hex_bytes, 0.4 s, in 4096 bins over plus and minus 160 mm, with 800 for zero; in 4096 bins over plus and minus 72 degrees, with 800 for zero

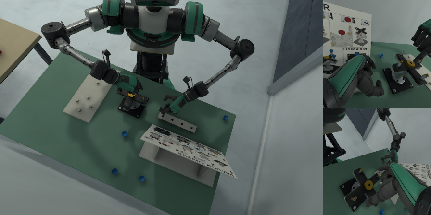R -94 806 421, 0 100 0, 100 0 7, 70, tips 15 -11 123, 15 104 124, 6 43 75, -10 40 66, -21 39 60. L 66 878 376, -71 64 29, 38 0 93, 24, tips 16 -20 107, 17 -74 107, 7 -44 74, -9 -40 66, -21 -39 59. Base. Camera 1004, 7 92 37, 100 -8 0

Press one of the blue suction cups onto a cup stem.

6737717EF77082492B9268028E480980170D80A800800800800800800800800800800800800800800800C00800800800800800800800800800800800800800800800800800800
